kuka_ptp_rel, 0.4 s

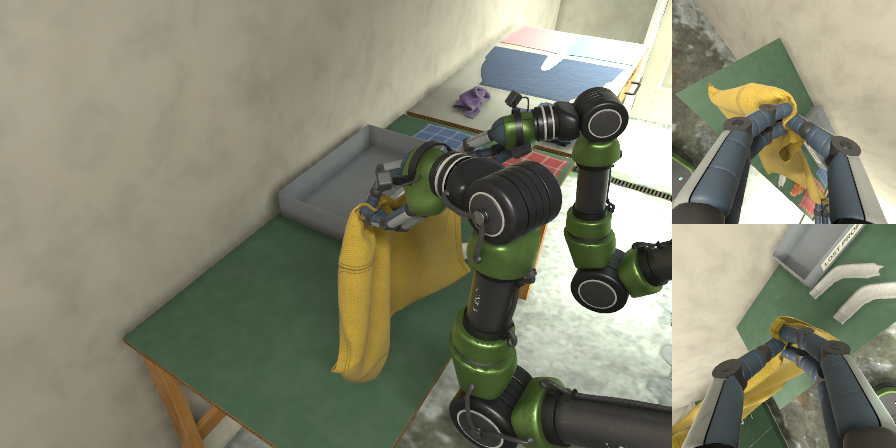R joints 0 36 135 27 -94 145, 622 -175 469, 71 -1 -71, -51 -70 -50, 0, tips 0 -8 145, 12 4 146, -12 3 147. L joints -3 50 131 20 -101 156, 628 157 556, 70 -1 -71, 57 -58 58, 0, tips 0 11 144, 12 0 146, -12 -1 145. Torso joints 601. Base. Camera 315 660 1004, 47 -62 -62, -82 -58 -4

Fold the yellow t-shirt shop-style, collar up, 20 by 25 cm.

L: PTP_REL {A1 -0.02, A2 0.00, A3 0.08, A4 -0.02, A5 -0.07, A6 0.03}
